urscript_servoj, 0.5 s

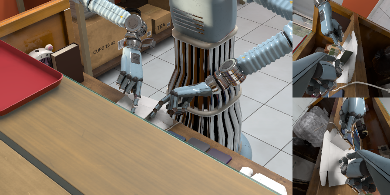R joints 79 44 -89 123 23 -66 43, 484 26 38, 31 -40 -86, 55 81 -18, 0, tips 34 119 86, 31 167 127, 6 63 70, -9 58 63, -22 57 57. L joints 18 89 -47 120 -27 -4 64, 471 246 28, 45 17 -88, -51 85 -10, 0, tips 35 -119 86, 32 -166 127, 6 -63 69, -10 -58 62, -22 -57 56. Torso joints 328. Camera 1421 1104 1018, -57 -59 -57, -69 72 -5
servoj([1.3784, 0.7721, -1.5544, 2.1504, 0.4052, -1.1488, 0.7575]) # right
rq_move(255) # right
set_thumb([0.034, 0.119, 0.086]) # right
set_index([0.031, 0.167, 0.127]) # right
set_middle([0.006, 0.063, 0.070]) # right
set_ring([-0.009, 0.058, 0.063]) # right
set_little([-0.022, 0.057, 0.057]) # right
servoj([0.3187, 1.5610, -0.8152, 2.1011, -0.4633, -0.0708, 1.1218]) # left
rq_move(255) # left
set_thumb([0.035, -0.119, 0.086]) # left
set_index([0.032, -0.166, 0.127]) # left
set_middle([0.006, -0.063, 0.069]) # left
set_ring([-0.010, -0.058, 0.062]) # left
set_little([-0.022, -0.057, 0.056]) # left
set_torso([0.328])

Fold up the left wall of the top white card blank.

servoj([1.3836, 0.7672, -1.5576, 2.1439, 0.4206, -1.1521, 0.7504]) # right
set_thumb([0.035, 0.119, 0.086]) # right
set_index([0.033, 0.167, 0.127]) # right
set_middle([0.006, 0.063, 0.069]) # right
set_little([-0.021, 0.057, 0.057]) # right
servoj([0.7166, 1.6557, -1.2174, 2.2118, -0.2323, -0.2261, 1.0018]) # left
set_index([0.032, -0.167, 0.127]) # left
set_ring([-0.010, -0.058, 0.063]) # left
set_little([-0.021, -0.057, 0.056]) # left
